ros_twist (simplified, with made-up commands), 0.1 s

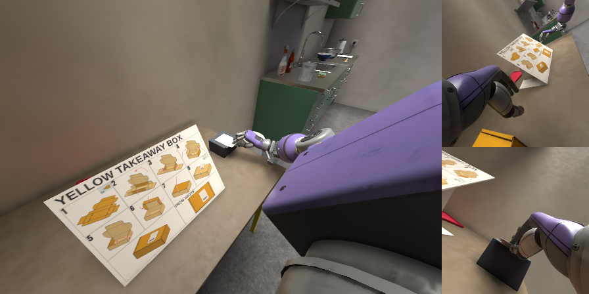R 483 -555 865, 80 26 -54, 51 17 84, 0, tips 16 41 123, 21 52 125, 5 52 125, -12 50 122. L 360 262 936, 22 -30 -93, -53 76 -37, 35, tips 15 -22 125, 21 -72 125, 4 -72 125, -12 -72 122. Base. Head -48 40. Camera 141 -63 1332, 51 -57 -64, -74 -67 0

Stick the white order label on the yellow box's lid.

right_twist: {linear: {x: -0.040, y: -0.015, z: 0.084}, angular: {x: 0.01, y: -0.04, z: 0.00}}
right_gripper: {position: 0.000}
right_thumb: {thumb_x: 0.000, thumb_y: 0.000, thumb_z: 0.000}
right_index: {index_x: 0.000, index_y: 0.000, index_z: 0.000}
right_middle: {middle_x: 0.000, middle_y: 0.000, middle_z: 0.000}
right_ring: {ring_x: 0.000, ring_y: 0.000, ring_z: 0.000}
left_twist: {linear: {x: 0.000, y: 0.000, z: 0.000}, angular: {x: 0.00, y: 0.00, z: 0.00}}
left_gripper: {position: 0.034}
left_thumb: {thumb_x: 0.000, thumb_y: 0.000, thumb_z: 0.000}
left_index: {index_x: 0.000, index_y: 0.000, index_z: 0.000}
left_middle: {middle_x: 0.000, middle_y: 0.000, middle_z: 0.000}
left_ring: {ring_x: 0.000, ring_y: 0.000, ring_z: 0.000}
cmd_vel: {linear: {x: 0.000, y: 0.000}, angular: {z: 0.00}}
head: {pan: 0.00, tilt: 0.00}
